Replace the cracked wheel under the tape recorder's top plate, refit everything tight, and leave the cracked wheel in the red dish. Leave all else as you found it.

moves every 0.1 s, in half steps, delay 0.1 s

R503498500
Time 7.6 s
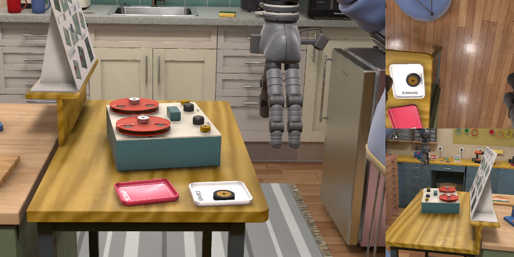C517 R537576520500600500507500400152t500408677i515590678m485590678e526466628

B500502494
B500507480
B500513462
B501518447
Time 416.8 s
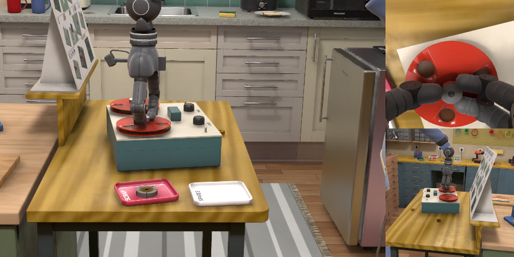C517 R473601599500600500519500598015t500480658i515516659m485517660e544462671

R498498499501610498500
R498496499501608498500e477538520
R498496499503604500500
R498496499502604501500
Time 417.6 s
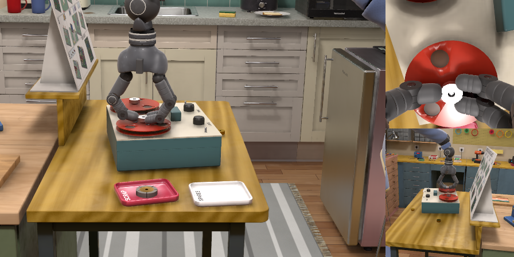C517 R472601600500600500599500484014t500480658i515516660m485517660e536477683

R500496500502602501500
R500498500500604500500e485536516
R503496500500604500500
R503496500500604500500
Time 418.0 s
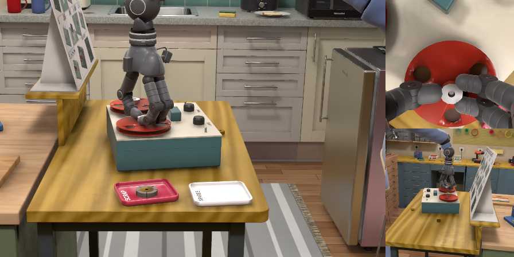C517 R473601600500600500561500421014t500480658i515516660m485517660e533484687

R503496500501602498500e486532512
R503496500501602498500
R503496500500600500500
R503496500500598500500e490528513
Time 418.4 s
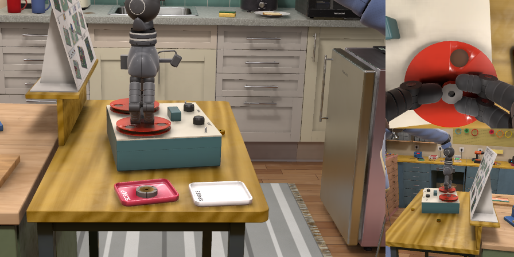C517 R473601600501600500492500400014t500480658i515516660m485517660e531490690

R504496498500598500500
R502496497502600501500
R502496497502600501500e491528505
R502496497500596500500
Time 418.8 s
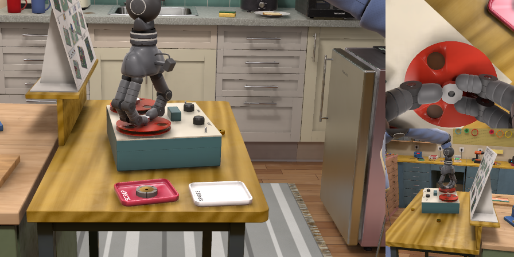C517 R473601600500600500428500431014t500480658i515516660m485517660e528496692

R502496497500594500500e495516504
R502496497500584500500e502488494
R502496497500550500500
R502496497500518500500e504488498
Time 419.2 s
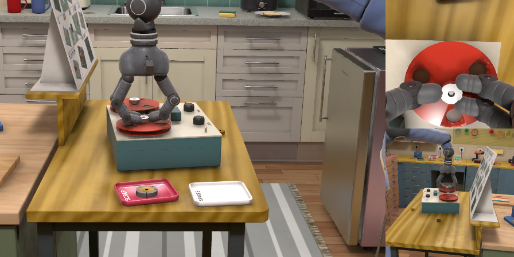C517 R474601600500600500400500490014t500480658i515516660m485517660e528498693

hold
hold
R504496498500496500500t500504498i500495497m500496498e502494497
R504496498500492500500t500501500i500498500m500499500e506482495
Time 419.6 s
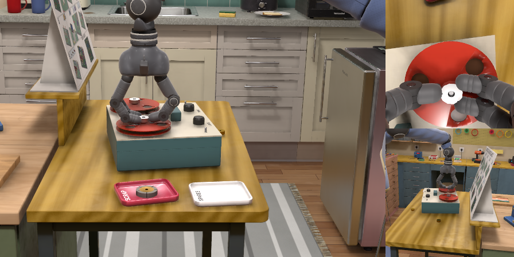C517 R474601600500600499400500499014t500480658i515516660m485517660e528496692

R502496497502492501500t500499500i500501500m500501500e507478490
R502496497502486501500t500498500i500502500m500502500e507478490
R503496500500454500500t500496499i500503499m500503499e509478492
R502496501500420500500t500495499i500505499m500505499
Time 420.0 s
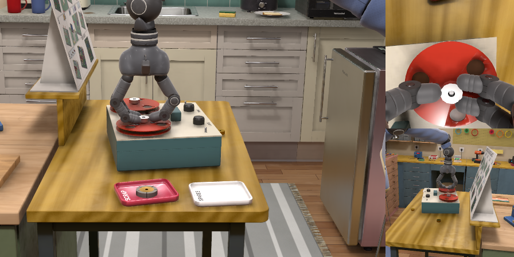C517 R474601600500600500400500493018t500478658i515518660m485518660e530492690

R500496500500404500500t500497500i500506500m500506500e510474490
R501496498500402500500t500499501i500505500m500504501
R501496498500400500500i500502500e513472487
R500498500500398500500
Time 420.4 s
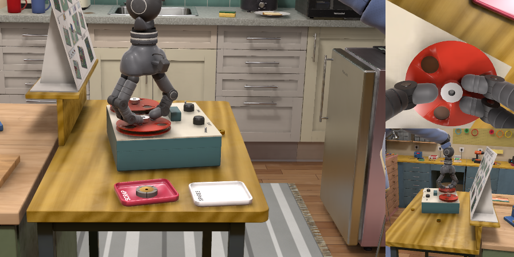C517 R473600600500600500424500435027t500474658i515524660m485524660e532486688

R498498499500398500500e512470481
R497496498500404500500e505482486
R500496497500410500500
R500498500500408500500
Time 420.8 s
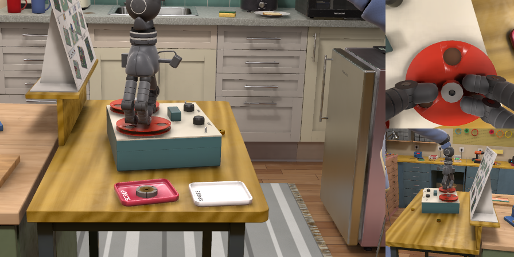C517 R473600600500600500486500401028t500474659i515525660m485524660e535479685

R498498499500402500500
R498496496500398500500e512470474
R501498496500396500500
R501496496500396500500
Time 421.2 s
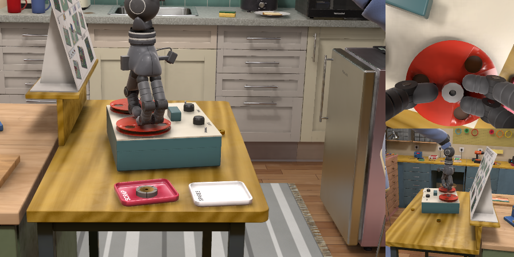C517 R472600600500600500553500415028t500474659i515525660m485524660e537475682

R501498496500396500500e513470470
R500498497500396500500
R501498496500396500500e516468467
R501498496500394500500
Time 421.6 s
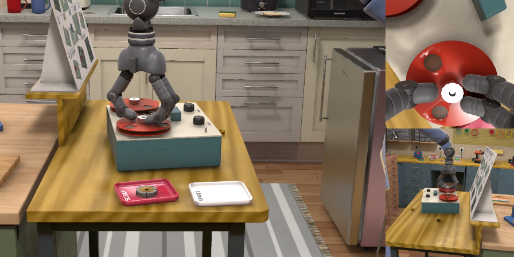C517 R472600600500600500597500475028t500474659i515525660m485524660e541467675

R504496495500392500500e518468463
R504496495500390500500
R504496495500390500500e521470463
R504498495500392500500
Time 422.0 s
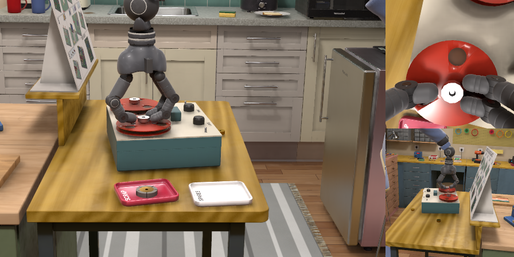C517 R472600599500600501586500551028t500474659i515525660m485524660e545460668

R504498498499392502500e519472462
R504498498498392499500
R504496498498392499500
R504498498500392500500e518478456
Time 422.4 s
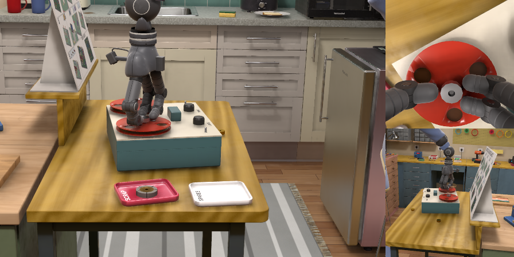C517 R473600599500600500524500597028t500474659i515525660m485524660e550453659

R504498498499390502500
R506498499500392500500e519480452
R504498501500394500500
R503498500500396500500
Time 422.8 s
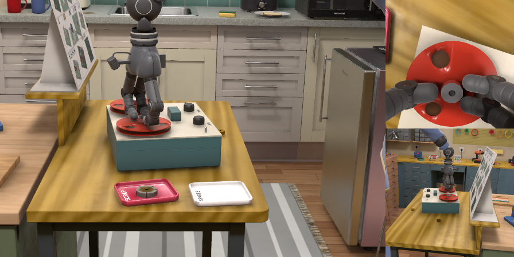C517 R473601599500600500448500585028t500474659i515525660m485524660e555448650

R503498500498408499500e501498486
R503498500500444500500
hold
hold
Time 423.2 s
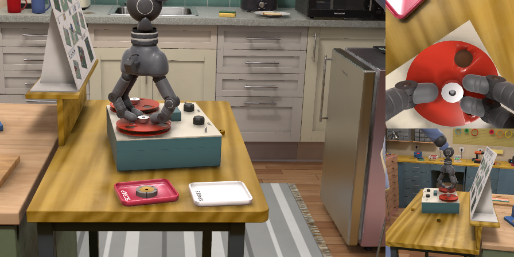C517 R474601599500600500408500540028t500474659i515525660m485524660e557446645

Rt500502500m500499500
R501498496500504500500t500506500i500495500m500495500e488512516
R501498496500506500500e485514523
R501498498500508500500m500495500
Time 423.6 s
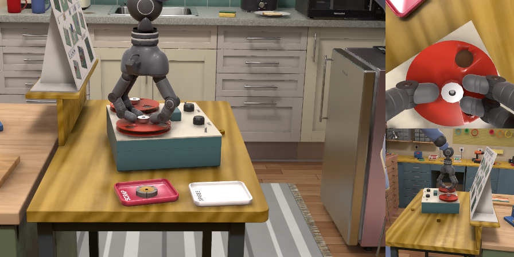C517 R474601599500600500408500540025t500476659i515524660m485523660e557446645

R501498498500508500500t500498500i500495500m500499500
R501498498500508500500
R502498497500514500500t500500499i500499500m500498499
R501498496500548500500t500504498i500498498m500496498
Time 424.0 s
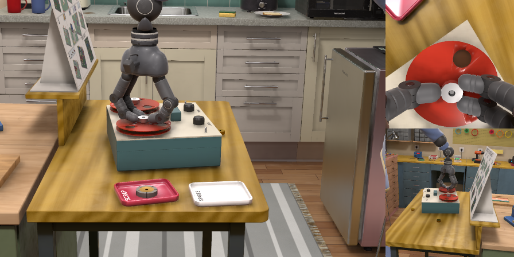C517 R473601599500600500411500545020t500477659i515519660m485520661e556447648

R501498496500584500500
R500498497500604500500
R500498497500608500500t500503499i500498499m500496498
R500498497502608501500t500504498i500497499m500496498e475530536
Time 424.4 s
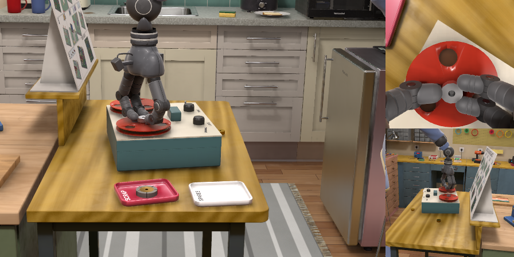C517 R473601599500600499444501583016t500480658i515518659m485518660e552451656

R500498497503608500500t500505498m500495498
R500496497501608498500t500505497i500496498
R500498497500608500500
R498498499502608501500t500506497i500494498m500493498e474534533
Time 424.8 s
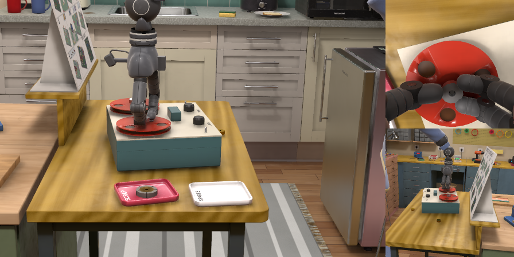C517 R473601599500600500519500598015t500480657i515518659m485518659e547457664

R498496499502608501500
R500496497502608501500t500507498i500495499m500494498
R500498500500608500500i500495498e476540532
R500498500500608500500
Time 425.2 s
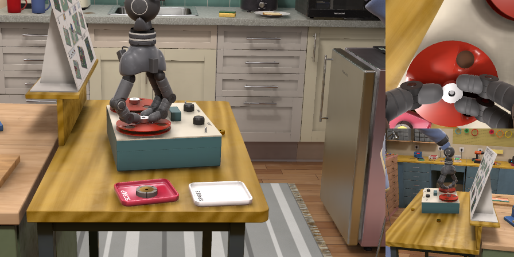C517 R472600599500600500583500556014t500481657i515517660m485517660e543464672

R500498500500606500500
R500498500500604500500e479538524
R503498500501604498500
R503498500501604498500
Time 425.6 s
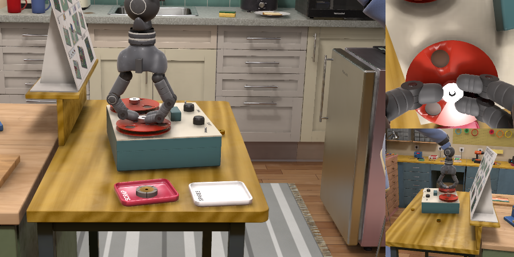C517 R472601600500600500598500482014t500481658i515517660m485518660e539471679

R503498500500604500500e480536523
R503498500502604501500
R504498498502604501500
R504498498500602500500e484538518
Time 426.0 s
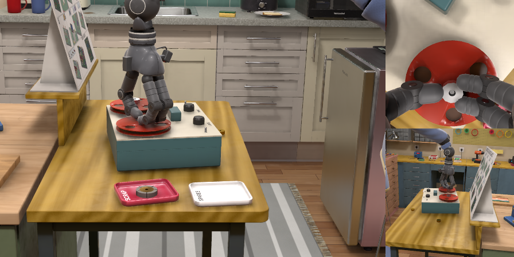C517 R473600600500600500559500420014t500481658i515517660m485518660e536478684

R504498498500602500500
R504498498500604500500e485534513
R502498497500604500500
R504498495500600500500
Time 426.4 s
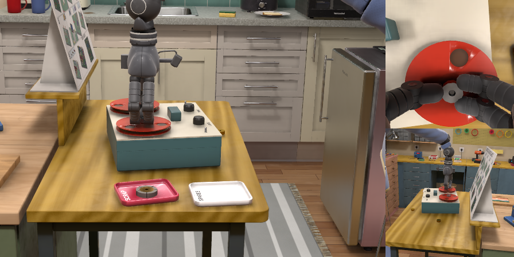C517 R473601600500600500489500401014t500481658i515517660m485518660e533485688

R504498495500600500500e487532510
R504498495500598500500
R504498495500598500500
R502498494500598500500e488530506
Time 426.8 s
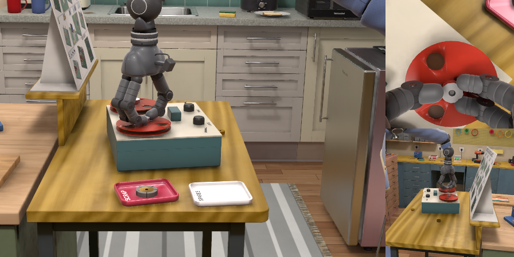C517 R474601600500600500426500433014t500481658i515517660m485517660e530491691

R502498494500600500500
R501498496500578500500
R502498497500540500500
hold
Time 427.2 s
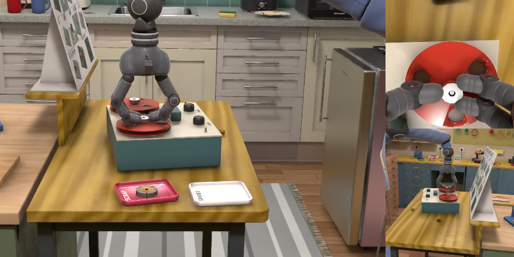C517 R474601600500600499400500493014t500481658i515517660m485517660e528497693

hold
hold
R501498498500496500500t500503498i500497499m500497499e503486492
R501498498501494498500t500499500i500499500m500499500e505476486
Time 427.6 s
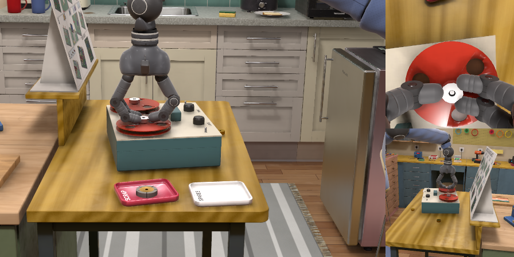C517 R474601600500600499400500498014t500481658i515517660m485517660e528497693

R501496498500492500500t500499500i500502500m500502500e507476488
R501498498500486500500t500498500i500503500m500503500e506480492
R501496498500456500500t500497500i500504500m500504500
R501498498500422500500t500495500i500505500m500505500e509476489
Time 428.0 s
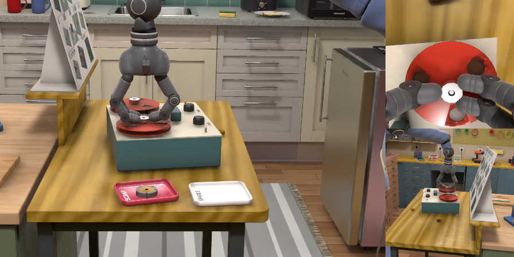C517 R474600600500600500400500492018t500479658i515519660m485519660e530492691

R502498501500404500500
R502494501500400500500t500498500
R500496500500400500500e511474489
R498498499500398500500
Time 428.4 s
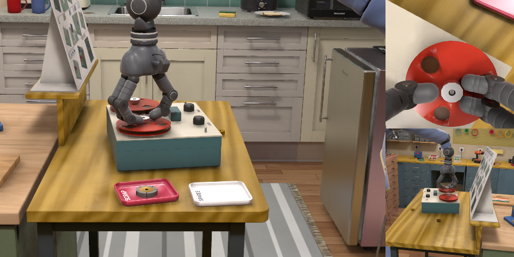C517 R474600600500600500424500435027t500474658i515524660m485524660e532486689

R498496499500398500500e512470484
R500496497500404500500
R501496498500410500500e503488492
R500498497500408500500
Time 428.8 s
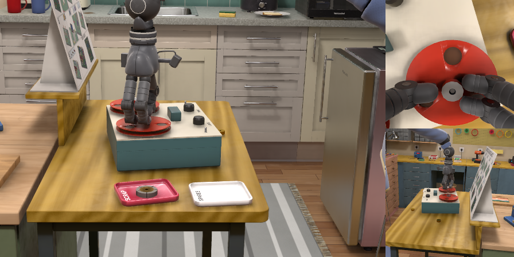C517 R473600600500600500486500401027t500474658i515524660m485524660e535480685

R498498499500402500500
R498498496500398500500e513472477
R500498497500396500500
R501496496500396500500e515468474
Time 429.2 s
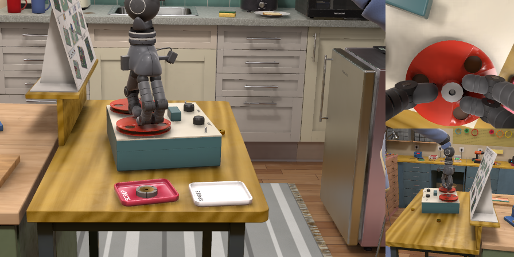C517 R472600600500600500553500415027t500474658i515524660m485524660e537475682

R501496496500396500500
R501498496500396500500e515470471
R501498496500394500500
R502496494500392500500e517468468
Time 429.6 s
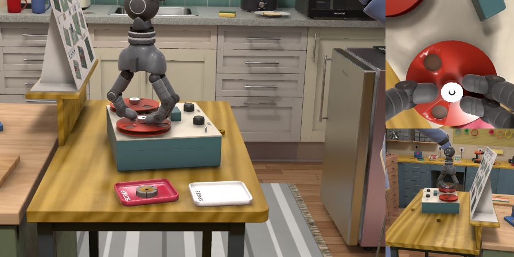C517 R472600600500600501597500475027t500474658i515524660m485524660e540468676

R502496494498392499500
R504498495498392499500e517470465
R502500497499392502500
R502496497499392502500e520468460
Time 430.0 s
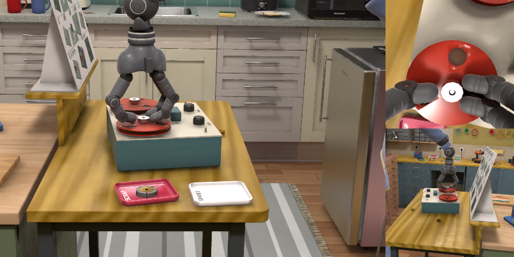C517 R472600599501600500586499551027t500474658i515524660m485524660e544461669

R504496495500392500500
R505496496500392500500
R505498496500390500500e519476459
R504498498498390499500
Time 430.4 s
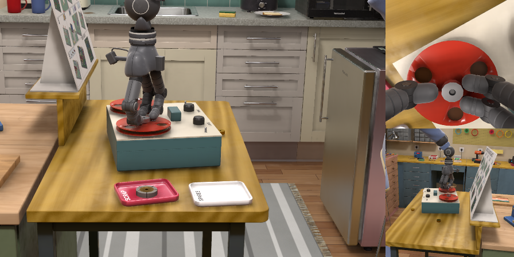C517 R473600599500600500525500597027t500474658i515524660m485524660e549454660

R503498500500392500500e520478455
R504498501500392500500
R506498499500394500500e518480451
R504498501498398499500
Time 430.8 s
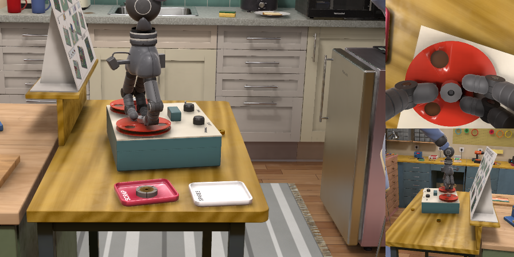C517 R473600599500600500448500585027t500474658i515524660m485524660e554449651

R503498500498408499500e505494476
R500498500500444500500
hold
R502498497499498502500
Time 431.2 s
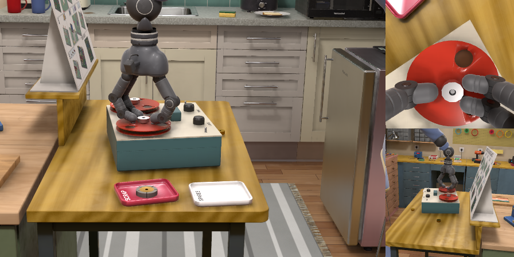C517 R474601599500600500408500540027t500474658i515524660m485524660e557446644

R502498497
hold
Rt500506500i500495500m500495500
R501498496501504498500e490510510
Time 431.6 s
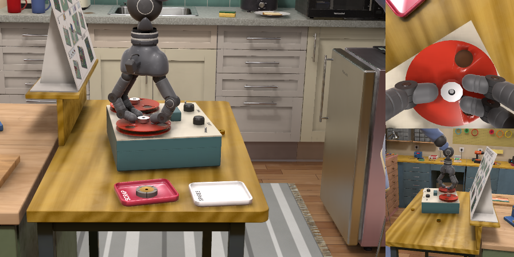C517 R474601599500600499408500539027t500474658i515524660m485524660e557446645

R501498496501506498500i500495500m500495500e485514519
R501498498502508501500t500498500i500495500m500498500e483514525
R501498498502508501500t500500499i500499499m500498499e485514523
R502498497500508500500t500505497i500497498m500495497e485516523
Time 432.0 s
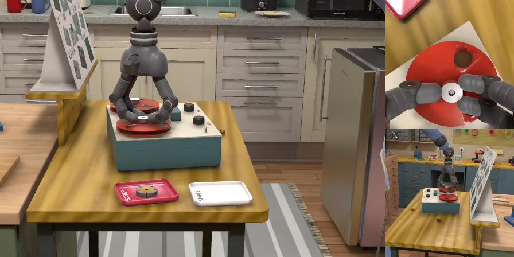C517 R473600599500600500409500542019t500478659i515519660m485520661e556447648

R502498497500516500500t500507496i500497497e479522534
R501498496500550500500t500505498i500497498m500496498e455550582
R500498497500584500500t500504498i500496498m500496498e441572606
R498500499500602500500t500504499i500496498m500495498
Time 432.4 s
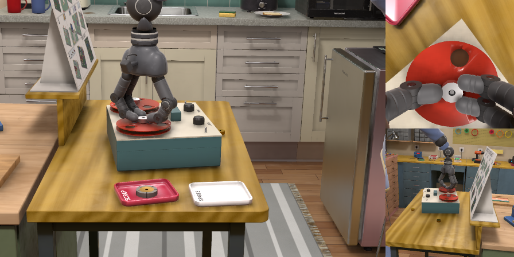C517 R474600599500600500418500558015t500481657i515518659m485519660e551452658

R500498497503606500500t500505498i500496498m500494497
R499498494503606500500t500506497i500496498m500495498
R498500496502606501500
R498498499500606500500t500507498i500493498m500493498
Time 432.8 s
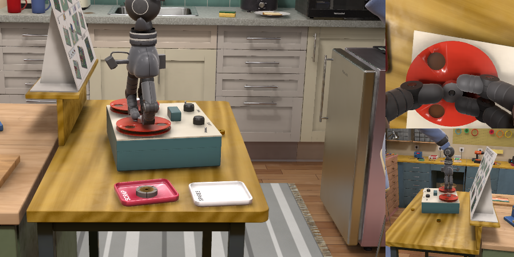C517 R473601599500600500479500598014t500481657i515517659m485518659e544463671

R498498499500606500500
R498500499502606501500m500492497e477538523
R498500499502602501500t500508497
R501500498501588498500
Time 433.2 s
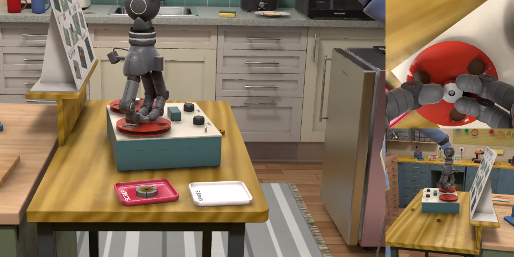C517 R472600599500600500553501585013t500481657i515516660m485518660e539471678

R500500500501574498500
R501498498500494500500
hold
hold
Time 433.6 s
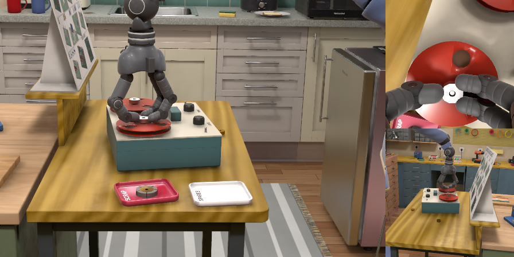C517 R472600599500600499582500558013t500481657i515516660m485518660e537475682

hold
hold
R501498498502514501500
R500498497503528500500
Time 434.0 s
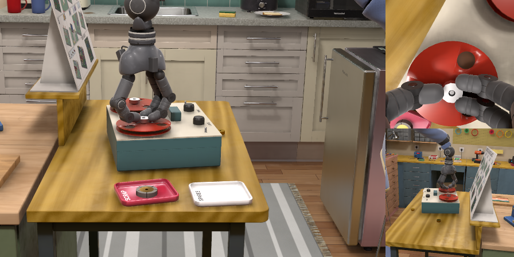C517 R472600599500600499577501564013t500481657i515516660m485518660e537474681

R500498497503522500500
hold
R502498497500502500500
hold
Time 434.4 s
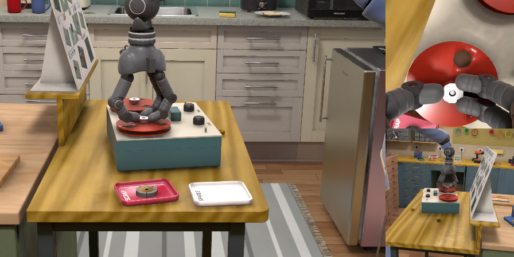C517 R472600599500600500584500554013t500482657i515516660m485519660e537475681

hold
Rt500505498i500495497m500492497
R502496497t500502499i500498499m500497499
Rt500499500i500501500m500501500
R502492497t500498500i500502500m500502500e502494491
R502478497t500497500i500504500m500503500e506488492
